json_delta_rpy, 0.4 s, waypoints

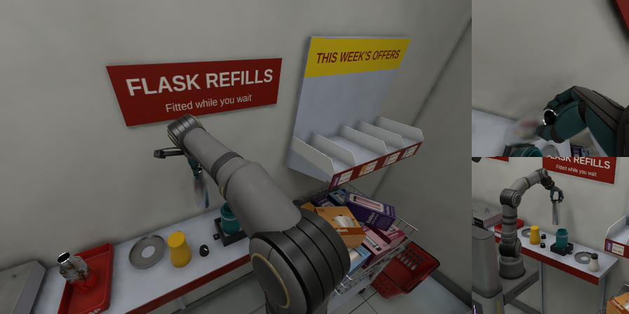R 500 22 291, -1 1 -100, 90 -44 -1, 24, tips 12 19 105, 18 55 106, 3 56 105. Base. Camera 20 120 653, 75 -37 -54, -44 -90 0

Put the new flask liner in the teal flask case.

{"arm": {"position": {"x": -52.8, "y": -78.0, "z": 25.9}, "rotation": {"roll": -0.2, "pitch": -0.4, "yaw": 24.7}, "grip": 0.11, "thumb": {"thumb_x": 4.0, "thumb_y": 27.8, "thumb_z": -9.2}, "index": {"index_x": -1.2, "index_y": -18.4, "index_z": -7.0}, "middle": {"middle_x": 0.4, "middle_y": -7.2, "middle_z": -2.8}}, "base": {"forward": 0.0, "left": 0.1, "turn_left": 0.0}}
